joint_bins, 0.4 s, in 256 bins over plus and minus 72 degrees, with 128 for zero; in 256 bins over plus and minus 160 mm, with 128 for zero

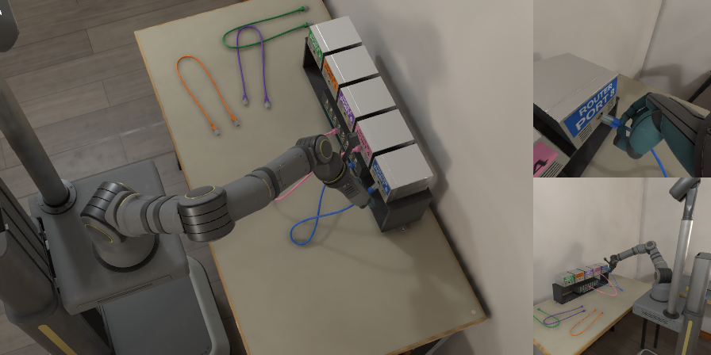R joints 47 50 60 97 84 -57 -30, 611 -85 935, 52 20 -83, 12 -98 -16, 0, tips 12 34 90, 16 46 91, 6 37 53. Torso joints 547. Base. Camera 133 -627 2351, 17 42 -89, 94 -35 2

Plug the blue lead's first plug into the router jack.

128 128 128 128 128 128 128 0 128 128 128 128 128 128 128 128 128 128 128 128 128
